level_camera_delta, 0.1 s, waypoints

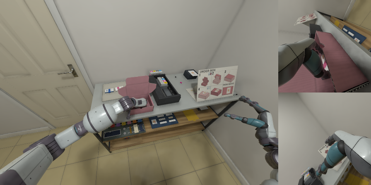R 548 427 314, -53 12 84, 76 -37 54, 119, tips 21 -14 152, 30 130 154, 6 130 154. L -1 655 531, -14 74 66, -98 0 -21, 58, tips 19 -5 153, 21 -111 155, 9 -56 79. Base. Head 0 45. Camera 700, 0 70 71, 100 0 0

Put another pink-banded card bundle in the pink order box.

R500500501 L500499499500500500502t500501500i500499500m500500500 B500500500 E496500
